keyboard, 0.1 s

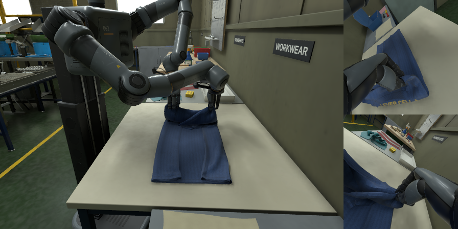R 194 349 927, 1 99 15, 22 -15 96, 0, tips 15 35 124, 23 47 124, 6 52 125, -13 47 121. L -6 350 944, 1 98 18, -12 -17 98, 1, tips 15 -35 124, 24 -50 125, 6 -54 125, -13 -48 121. Base. Camera 1268, 0 39 92, 100 1 0

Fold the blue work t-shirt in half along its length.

L> x1
